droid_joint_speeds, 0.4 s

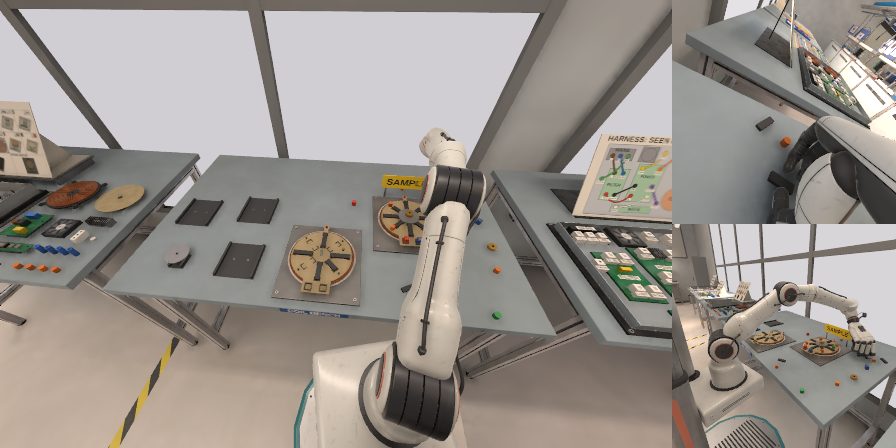R joints 25 49 59 -66 94 78, 642 -419 -1, 0 0 -100, -52 -86 0, 12, tips 24 43 154, 25 91 156, 9 62 105, -14 57 94, -30 55 85. Torso joints 424. Base. Head -8 47. Camera 21 144 631, 68 -9 -73, -14 -99 0

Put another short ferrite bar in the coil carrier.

[0.00, 0.01, 0.00, 0.00, -0.01, 0.01, 0.93, 0.000, 0.010, 0.000, 0.001, -0.005, 0.001, 0.000, 0.000, 0.000, 0.000, 0.000, 0.000, 0.000, 0.000, 0.000, 0.000, 0.000, 0.000, 0.000, 0.00, 0.00]
